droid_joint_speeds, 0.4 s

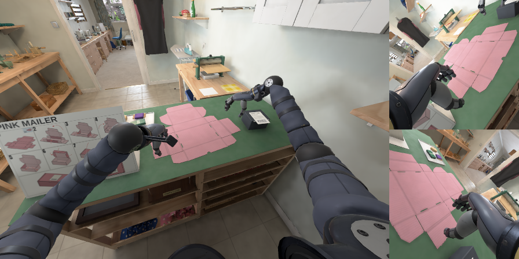R joints 55 44 -22 68 76 -79 -36, 656 -370 143, 10 10 -99, 76 63 14, 63, tips 15 8 124, 21 85 125, 4 86 125, -12 86 122, -27 88 109. L joints 52 21 -49 124 29 -98 45, 500 24 153, 16 -6 -99, -92 34 -17, 62, tips 15 -8 124, 21 -85 125, 4 -85 125, -13 -86 122, -27 -88 109. Torso joints 679. Base. Head -14 42. Camera 131 -20 547, 72 -18 -67, -24 -97 0

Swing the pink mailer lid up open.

[0.29, -0.37, -0.22, -0.57, -0.21, 0.08, -0.20, 0.36, 0.000, 0.000, 0.000, 0.000, 0.000, 0.000, 0.000, -0.003, 0.000, 0.002, -0.002, 0.000, 0.000, 0.000, 0.000, 0.09, -0.30, -0.13, -0.74, -0.07, 0.34, -0.17, 0.36, 0.000, 0.000, 0.000, 0.000, 0.000, 0.000, 0.000, 0.000, 0.000, 0.000, 0.000, 0.000, 0.000, 0.003, 0.000, 0.000, 0.000, 0.000, 0.000, 0.00, 0.00]
